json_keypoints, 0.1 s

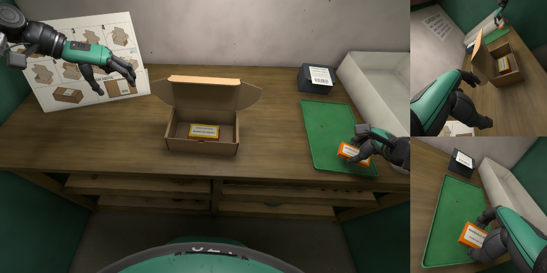R 413 -426 63, 12 4 -99, 86 -51 9, 45, tips 15 13 124, 24 73 125, 7 74 125, -10 42 56, -22 41 51. L 509 282 202, 7 -17 -98, -30 94 -18, 80, tips 15 1 125, 24 -94 126, 6 -94 126, -10 -40 66, -21 -39 59. Base. Head 3 50. Camera 108 4 540, 58 4 -82, 6 -100 0
{"right": {"points": [398.8, -430.5, 182.1, 385.6, -409.6, 60.2, 441.4, -442.8, 65.9], "thumb": [14.8, 13.3, 124.1], "index": [23.9, 73.2, 125.2], "middle": [6.7, 73.7, 125.2], "ring": [-10.3, 41.9, 56.1], "little": [-21.7, 41.0, 50.9]}, "left": {"points": [501.3, 301.7, 320.1, 494.0, 328.4, 193.2, 524.4, 235.1, 211.0], "thumb": [14.8, 0.9, 124.8], "index": [23.6, -94.0, 125.6], "middle": [6.3, -93.8, 125.6], "ring": [-9.8, -40.2, 65.9], "little": [-21.5, -39.4, 59.2]}, "base": [0.0, 0.0, 0.000], "head": [0.056, 0.879]}

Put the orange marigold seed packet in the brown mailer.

{"right": {"points": [404.3, -398.9, 189.9, 396.5, -382.3, 68.7, 440.9, -405.2, 73.1], "thumb": [15.6, 25.8, 122.9], "index": [23.1, 68.3, 124.4], "middle": [6.4, 68.2, 123.9], "ring": [-10.5, 42.1, 55.9], "little": [-21.2, 41.0, 50.8]}, "left": {"points": [501.2, 301.9, 320.1, 493.9, 328.5, 193.1, 524.3, 235.3, 211.0], "thumb": [14.9, 0.8, 124.8], "index": [23.6, -93.9, 125.5], "middle": [6.3, -93.9, 125.7], "ring": [-9.9, -40.3, 66.1], "little": [-21.0, -39.5, 59.4]}}
